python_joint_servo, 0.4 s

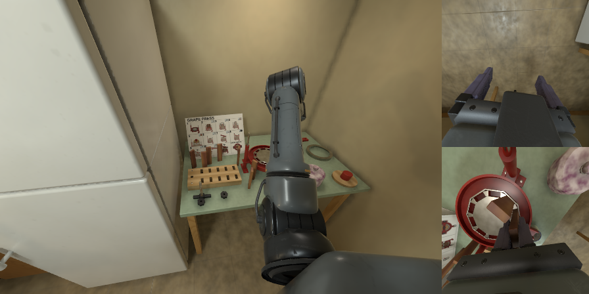R joints 1 128 -120 83 26 39 41, -136 -800 932, -7 -9 -99, -75 66 0, 17. L joints -11 -3 -8 118 -16 -108 23, 350 160 691, 0 0 -100, 0 -100 0, 94. Torso joints 398. Base. Head -85 37. Camera 167 -87 1466, 6 -80 -60, -100 -8 0
right.servo_j([0.023, 2.233, -2.103, 1.449, 0.460, 0.683, 0.715])
right.gripper.move(0.017)
left.servo_j([-0.198, -0.059, -0.147, 2.057, -0.286, -1.881, 0.406])
left.gripper.move(0.094)
torso.move(0.398)
base.move(0.000, 0.000, 0.000)
head.move(-1.490, 0.646)

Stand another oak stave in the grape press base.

right.servo_j([0.025, 2.225, -2.102, 1.456, 0.455, 0.663, 0.712])
right.gripper.move(0.038)
head.move(-1.489, 0.647)
